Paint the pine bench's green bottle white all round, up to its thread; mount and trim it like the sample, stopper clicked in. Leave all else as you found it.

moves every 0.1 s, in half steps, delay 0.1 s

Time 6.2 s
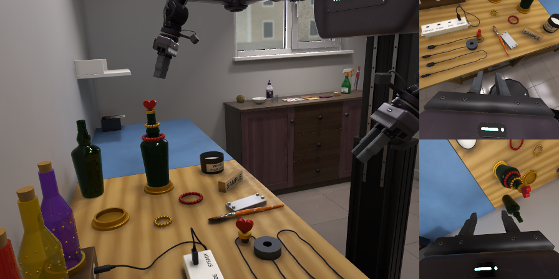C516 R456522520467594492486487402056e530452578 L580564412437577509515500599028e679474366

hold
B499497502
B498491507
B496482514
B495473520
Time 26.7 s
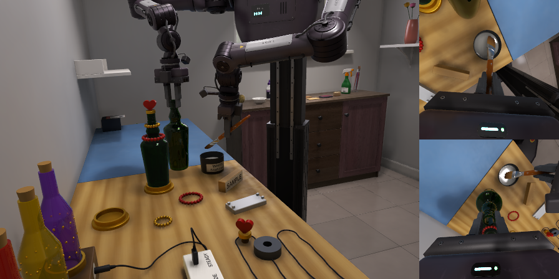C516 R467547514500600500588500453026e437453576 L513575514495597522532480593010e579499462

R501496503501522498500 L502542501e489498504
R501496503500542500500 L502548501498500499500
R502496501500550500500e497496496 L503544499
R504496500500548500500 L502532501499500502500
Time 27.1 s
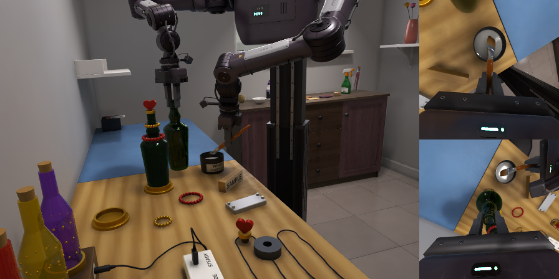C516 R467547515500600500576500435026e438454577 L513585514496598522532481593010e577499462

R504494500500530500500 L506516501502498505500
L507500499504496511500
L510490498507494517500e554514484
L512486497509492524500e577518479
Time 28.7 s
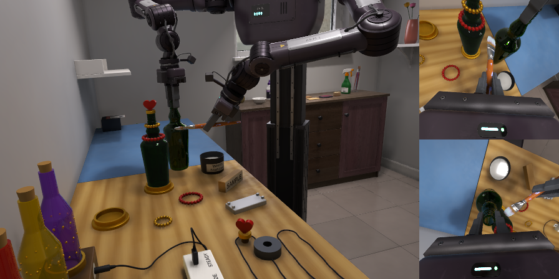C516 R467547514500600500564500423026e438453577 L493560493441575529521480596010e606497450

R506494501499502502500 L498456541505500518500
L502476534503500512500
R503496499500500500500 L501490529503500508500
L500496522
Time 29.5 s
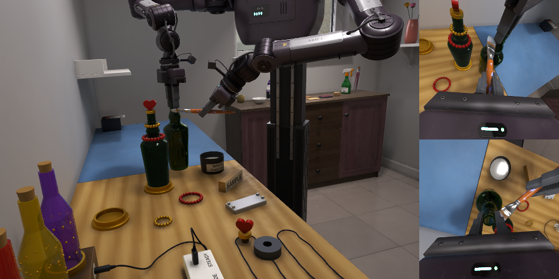C516 R467547515500600501563501422026e438453576 L491552503432566531523479595010e608499452

R504494500498496499500
R503496499498472499500
R503496499500446500500
R504494497499420502500 L504500502
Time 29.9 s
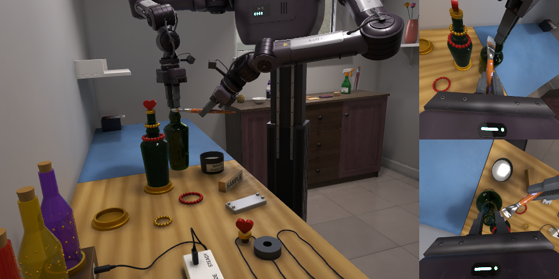C516 R467547515500600501574500432026e438453577 L491552503432566531523479595010e608499452

R505494498497402501500e500494496 L504500502
R505494498498394499500
R503494499500392500500
R503496499500394500500
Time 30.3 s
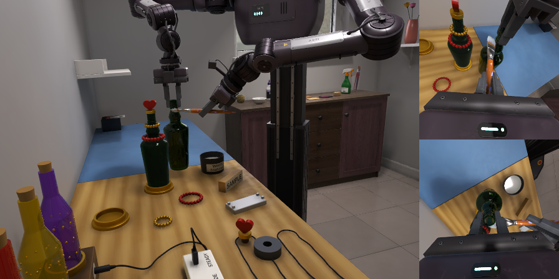C516 R467547515500600500600500499026e438453577 L491552503432566531523479595010e608499452

R503496499498394499500
R504494500498392499500e500494496
R504494500499392502500
R504494500499394502500
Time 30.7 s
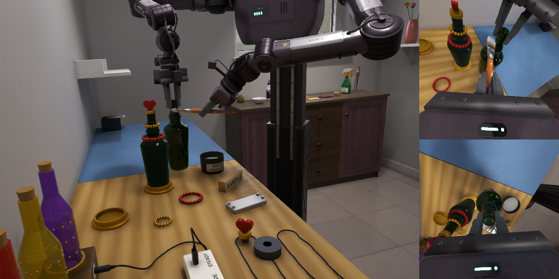C516 R467547515500600501569499572026e438452576 L491552503432566531523479595010e608499452

R504496500498394499500
R503496499498394499500e501496498
R503494499500394500500
R503494499500394500500
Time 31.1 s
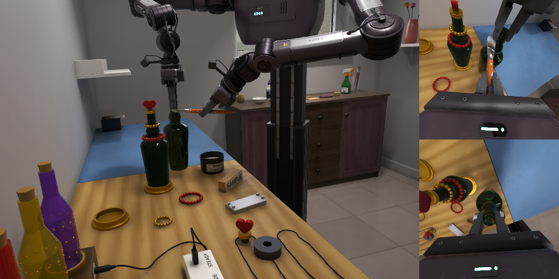C516 R467547515500600500496500600026e438452576 L491552503432566531523479595010e608499452

R504494500498394499500
R504494500497392501500e501494498
R504496500497392501500
R503496499500394500500
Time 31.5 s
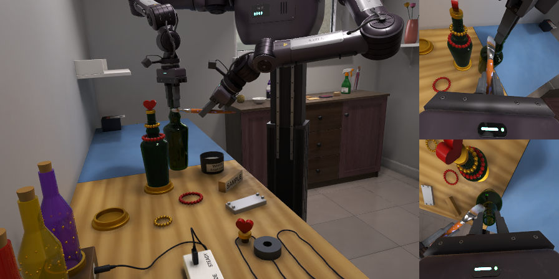C516 R467547515500600500424500565026e437451576 L491552503432566531523479595010e608499452

R504496500500394500500
R504494500498394499500e501494498
R504494500498394499500
R503494499500394500500
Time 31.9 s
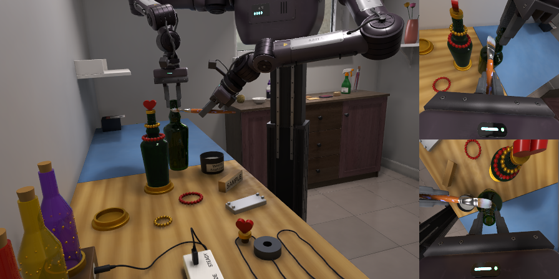C516 R467547515500600500400500491026e437451576 L491552503432566531523479595010e608499452

R504496500500392500500
R504496500498392499500
R503494499498394499500e501494498
R503494499499394502500
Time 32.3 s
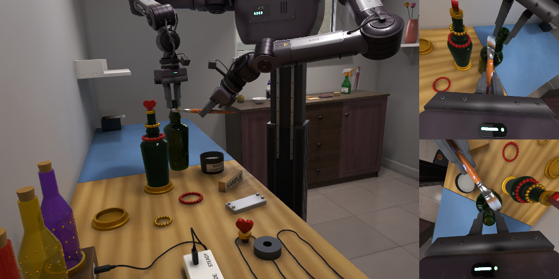C516 R467547515501600500438501421026e437451576 L491552503432566531523479595010e608499452

R504494497499396502500
R504496500500412500500
R504496500498436499500
R504496500498488499500 L502506501
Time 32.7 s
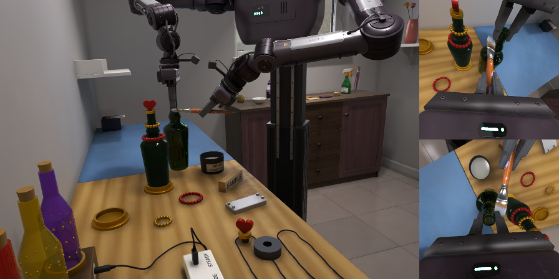C516 R467547515500600501504501400026e437450575 L491552503432566531523479595010e608499452

R504494500500540500500e500496496 L503510499497502496500
R503494499500578500500 L504508500
R503494499497600501500 L504502500499502497500
R503496499497608501500e501502498
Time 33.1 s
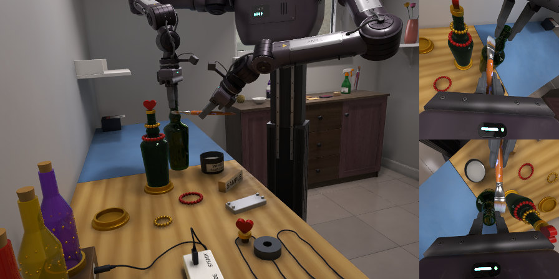C516 R467547515500600501470501405026e437450575 L491553503433567530522480595010e608499452

R503496499499608502500
R503494499500606500500
R503494499497606501500
R503496499497608501500e502500501
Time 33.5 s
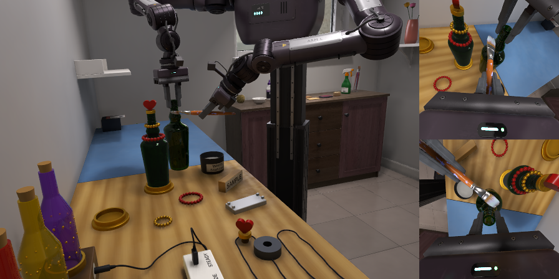C516 R467547515501600501410501457026e437450575 L491553503433568530522480595010e608499452

R503494499497608501500
R503494499499608502500
R503496499499606502500
R501496498498606499500
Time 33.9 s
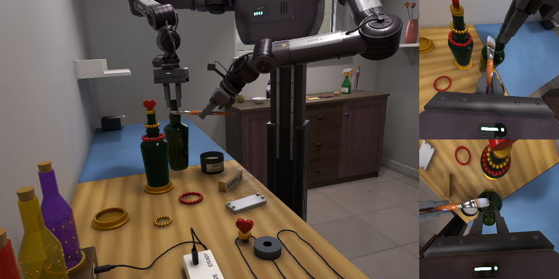C516 R467547515500600501407500536026e437451576 L491553503433568530522480595010e608499452

R500494500498608499500e502498501
R502494501499608502500
R503494499499608502500
R503496499500606500500
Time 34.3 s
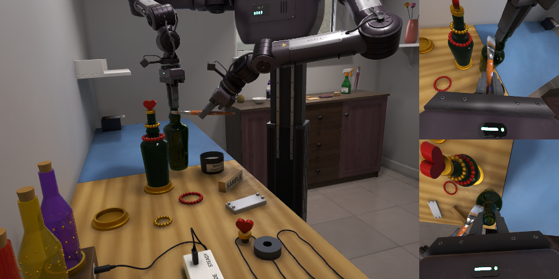C516 R467547515500600500462500592026e437451576 L491553503433568530522480595010e608499452

R503496499500606500500
R503494499499608502500e499498497 Le494500499
R503494499497608501500
R503494499497606501500
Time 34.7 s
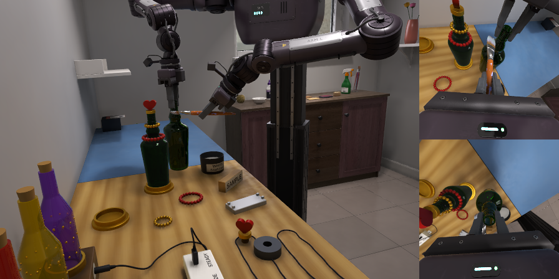C516 R467547515500600501540499591026e437452576 L491553502433568530522480595010e608499452

R502494501500608500500
R503496499500608500500e498500495
R503496499499608502500
R503494499499606502500
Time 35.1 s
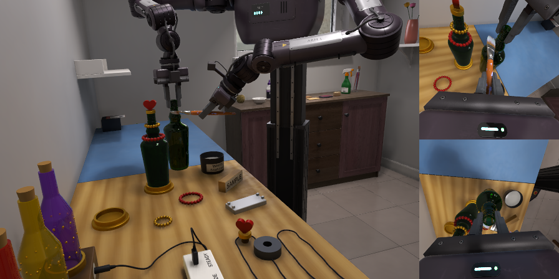C516 R467547515500600501594500534026e437453576 L491553503433568530522480595010e608499452

R504494500498606499500
R502496501497608501500e500498500
R502496501499604502500
R503494499500588500500
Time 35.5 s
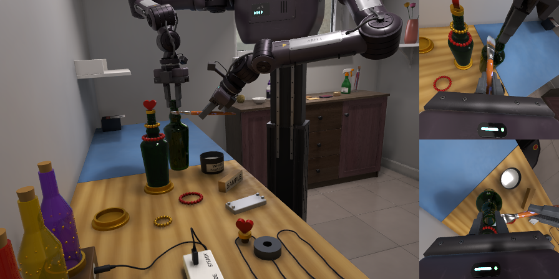C516 R467547515500600501589500455026e438453577 L491554503433568530523480595010e608499452

R503494499498568499500
R503496499497540501500
R502496501
R502494501
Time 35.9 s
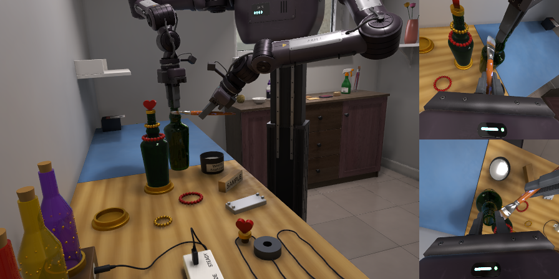C516 R467547515500600500563500422026e438453577 L491554502433568530522480595010e608499452

hold
R503494499499494502500
R503494499499472502500 L504504500500502496500
R503496499500446500500 L505506498499502493500
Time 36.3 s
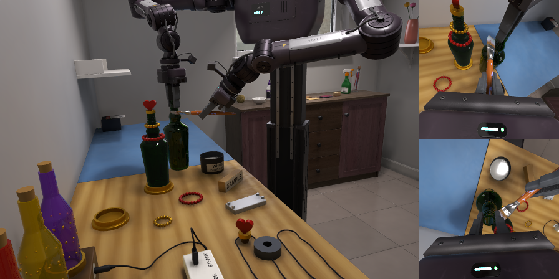C516 R467547515500600501566501425026e438453577 L491554503433568530522480595010e608499452

R503496499498418499500 L505504498
R503494499498400499500e499494497
R504494500500394500500
R504494500499390502500
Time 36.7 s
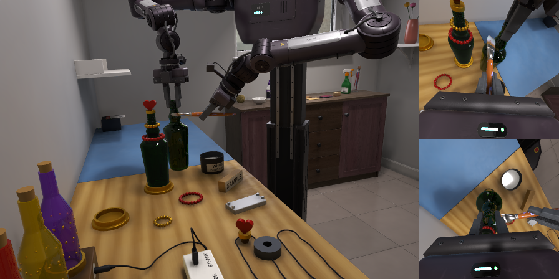C516 R467547515500600501598500478026e438453577 L491555502435570530522479595010e607498452

R504494500498390499500
R504494500498392499500e501496498
R503496499498392499500
R504496500500390500500
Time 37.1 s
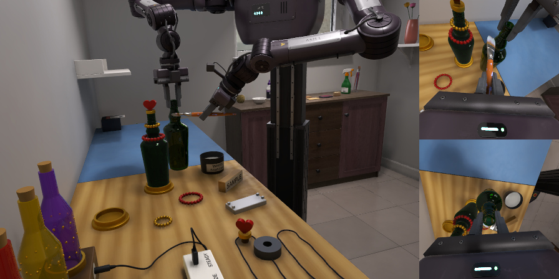C516 R467547515500600500583500556026e437452576 L491555502435570530522479595010e607498452

R504494500500392500500
R504494500498392499500e501494498
R504496500498392499500
R504496500497392501500
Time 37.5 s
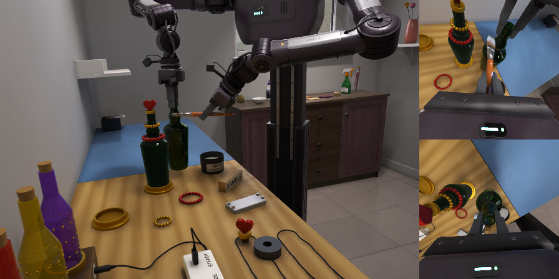C516 R467547515500600501516499599026e437452576 L491554502435570530522479595010e607498452

R504496500498392499500
R504494500500392500500e501494498
R503494499500394500500
R503494499498394499500
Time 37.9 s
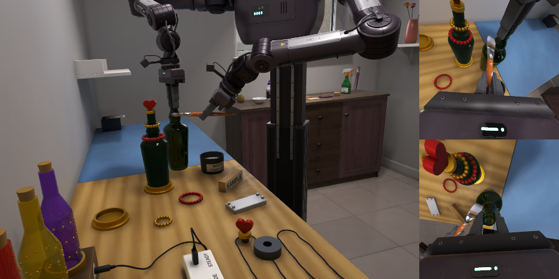C516 R467547515500600501439499579026e437451576 L491554502435570530522479595010e607499452

R504494500498392499500
R504496500497394501500e501494498
R504496500498394499500
R504494500500394500500
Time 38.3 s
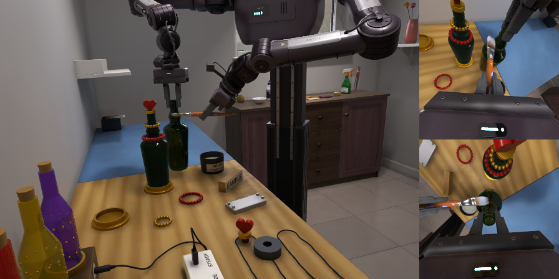C516 R467547515500600500401500511026e437451576 L491554502435570530522479595010e607499452

R504494500500392500500
R503496499498392499500e501494498
R503496499498394499500
R504494500497394501500
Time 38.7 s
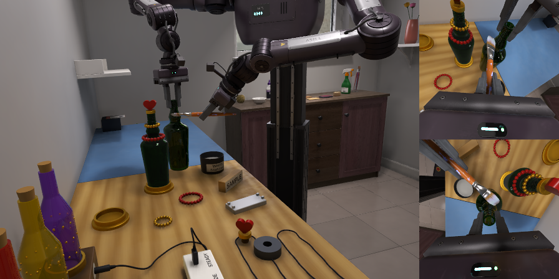C516 R467547515500600500424501435026e437450575 L491555502435570530522479595010e607499452

R504494500500392500500
R504496500500396500500
R504496500498412499500e501494498
R504494500498436499500
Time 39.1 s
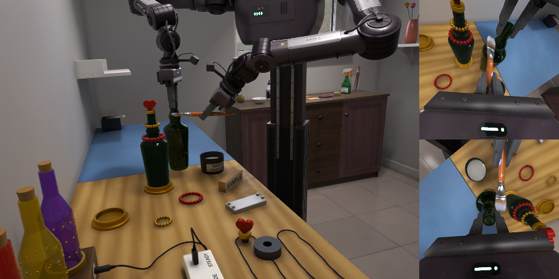C516 R467547515500600501492501400026e437450575 L491554502435570530522479595010e607499452

R504494500500488500500 L504504502499500497500
R504496502500542500500 L505508503498502495500
R502496501497578501500 L504506500
R503494499497598501500 L504502502499502497500
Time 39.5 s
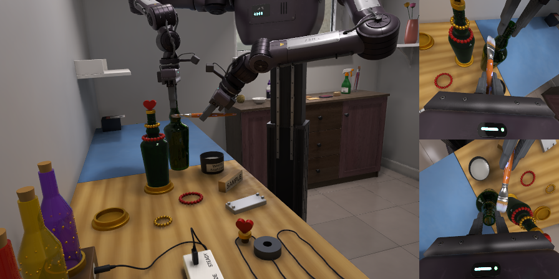C516 R467547515500600501488501401026e437449575 L491555502436571530522480596010e606499452

R503494499498608499500e502498496
R504496500500608500500
R503496499499608502500
R503496499499608502500
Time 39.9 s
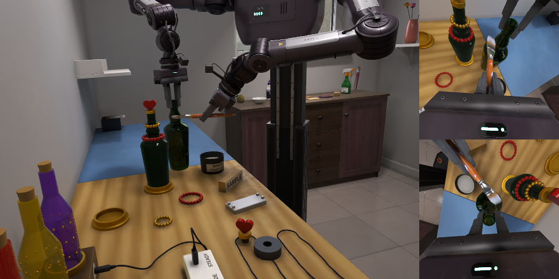C516 R467547515501600501420501439026e437450575 L491556502437572529521480596010e605499452

R503496499497606501500
R502496501497606501500
R502496501499608502500e501496498
R502496501500608500500
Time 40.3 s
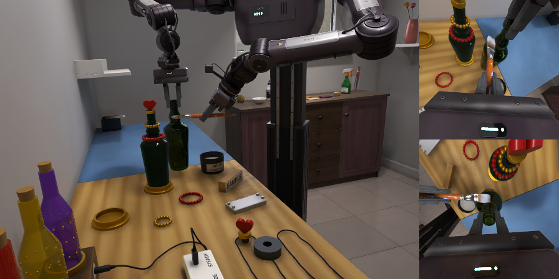C516 R467547515500600500401500516026e438451576 L491556502437572529521480596010e605499452

R503494499499606502500
R504496500499606502500
R503496499497608501500
R502496501498608499500e502502501
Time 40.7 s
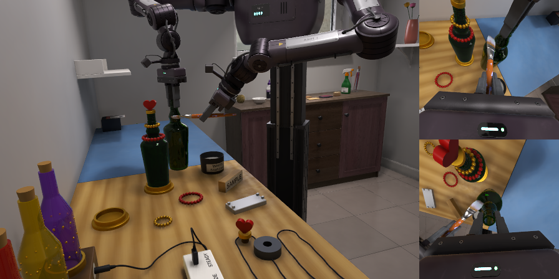C516 R467547515500600501443500582026e437451576 L491556502437572529521480596010e605498452

R502496501500606500500
R503496499499606502500
R503496499499608502500
R504496500497608501500e502500496
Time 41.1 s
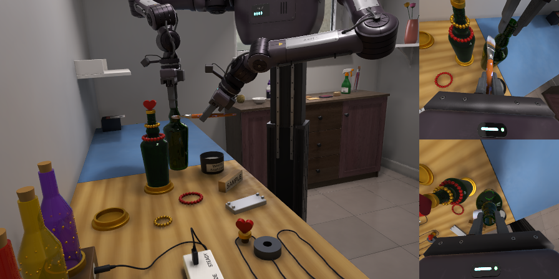C516 R467547515500600501521500598026e437452576 L491556502437572529521480596010e605498452

R504496502498606499500
R502496501498606499500
R502496501500606500500
R503496499499606502500e497500492
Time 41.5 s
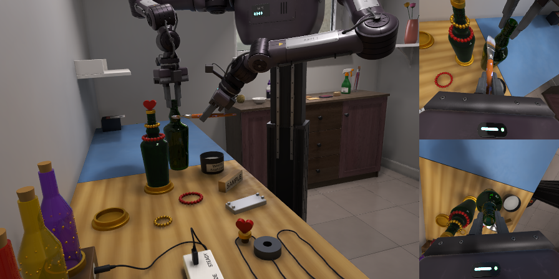C516 R467547515500600500585500552026e438453577 L491556502437572529521480596010e605499452

R504496500500608500500
R503496499498608499500
R502496501499606502500
R502496501499604502500e498498495
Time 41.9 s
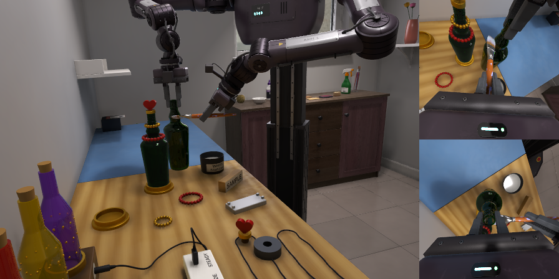C516 R467547515500600500596500473026e438453577 L491556501437572529521480596010e605498452

R504496500498588499500
R503496499498568499500
R502496501500538500500
hold
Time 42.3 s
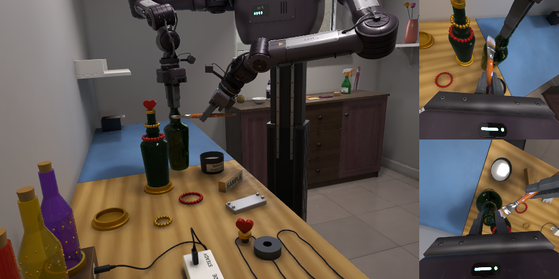C516 R467547515500600501565500424026e438453577 L491556502437572529521480596010e605498452

R504496500497502501500
hold
hold
hold
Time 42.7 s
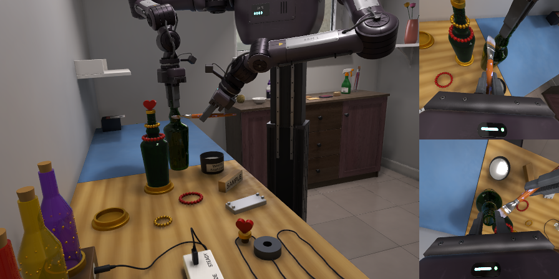C516 R467547515500600500563500422026e438453577 L491556502437572529521480596010e605498452

hold
hold
hold
hold
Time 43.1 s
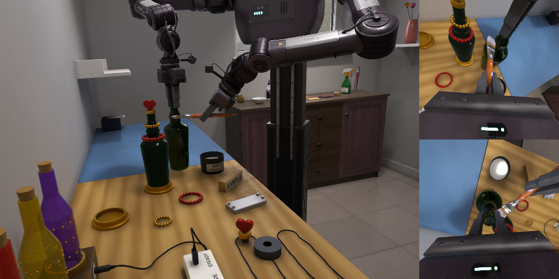C516 R467547515500600500563500422026e438453577 L491556502437572529521480596010e605498452

hold
hold
R503496499500472500500 L503502504501502498500
R503496499500442500500 L504508506500502496500
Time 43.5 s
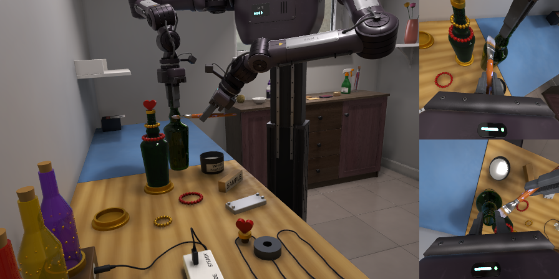C516 R467547515500600500565500424026e438453577 L491556502437572529521480596010e605498452

R503496499498416499500 L503506504500502496500
R504494500498400499500e499496497
R504494500497392501500
R504496500499390502500
